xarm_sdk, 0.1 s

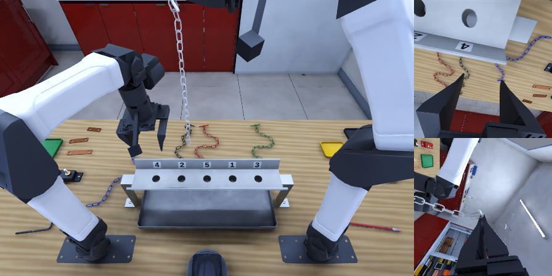R 259 48 1349, 20 98 -5, -54 15 83, 2. L 284 168 964, 6 -3 -100, 2 100 -3, 75. Head 0 50. Camera -83 0 1441, 64 0 -76, 0 -100 0
right.set_servo_cartesian([258.7, 48.0, 1348.8, 93.3, 34.0, 170.5])
right.set_gripper_position(28)
left.set_servo_cartesian([283.6, 168.5, 964.2, -178.4, 3.5, 179.2])
left.set_gripper_position(850)
head.move(0.0, 49.9)

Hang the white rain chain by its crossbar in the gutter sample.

right.set_servo_cartesian([226.0, 60.8, 1362.7, 90.1, 32.0, 166.9])
right.set_gripper_position(0)
left.set_servo_cartesian([283.6, 168.6, 964.2, -178.4, 3.6, 179.2])
